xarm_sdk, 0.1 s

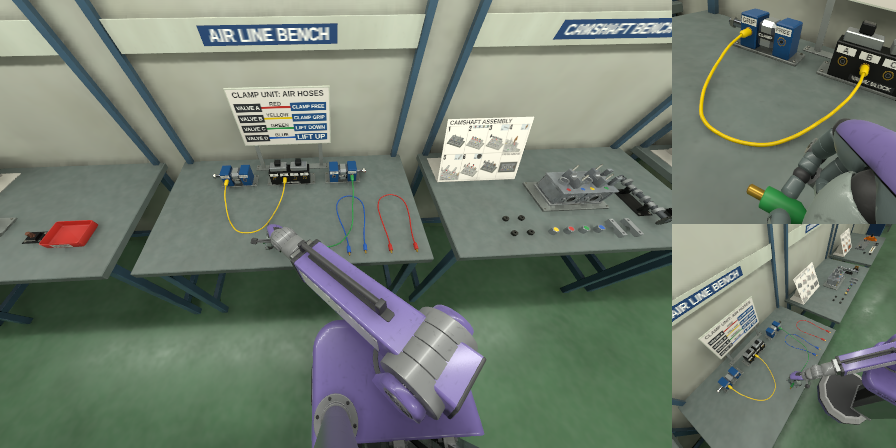R 489 424 66, -7 44 -89, 100 8 -4, 0, tips 19 35 106, 19 58 103, 7 32 71, -8 28 65, -17 31 57. Base. Camera 27 169 855, 57 -3 -82, -5 -100 0
arm.set_servo_cartesian([488.7, 423.9, 65.7, -177.6, -26.6, 93.7])
arm.set_gripper_position(0)
arm.move_thumb(18.6, 35.4, 105.7)
arm.move_index(19.0, 58.0, 103.3)
arm.move_middle(6.7, 31.6, 71.2)
arm.move_ring(-8.0, 28.3, 65.2)
arm.move_little(-16.8, 30.6, 56.6)
base.move(0.0, 0.0, 0.0)

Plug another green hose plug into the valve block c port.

arm.set_servo_cartesian([527.7, 388.0, 72.8, -175.4, -25.9, 77.8])
arm.move_thumb(21.5, 62.4, 80.4)
arm.move_index(25.1, 33.6, 82.7)
arm.move_middle(6.7, 32.5, 69.5)
arm.move_ring(-8.0, 29.4, 62.4)
arm.move_little(-16.4, 30.6, 57.2)
base.move(0.1, 0.0, 0.0)
